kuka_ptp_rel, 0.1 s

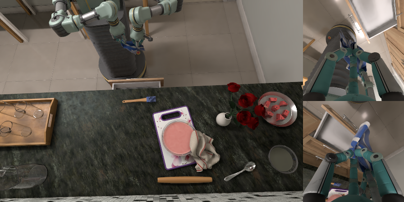R joints 100 -4 -80 96 -120 112 148, 387 142 1007, 6 12 -99, -13 99 11, 3, tips 0 -8 147, 9 5 146, -8 6 148. L joints 99 52 -79 112 -115 123 13, 427 236 1007, -6 -12 -99, 99 -13 -4, 2, tips 0 7 147, 8 -6 147, -8 -5 147. Torso joints 305. Base. Camera 1170 278 1899, -36 0 -93, 11 99 -4

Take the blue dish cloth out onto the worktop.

R: PTP_REL {A1 0.03, A2 -0.15, A3 -0.04, A4 -0.15, A5 -0.01, A6 0.01, A7 -0.01}
R: GRIP(32.8)
L: PTP_REL {A1 -0.02, A2 0.15, A3 0.01, A4 0.02, A5 0.02, A6 -0.03, A7 -0.11}
L: GRIP(34.5)
SET_base({forward 4.5, left -27.9, turn_left 0.56})
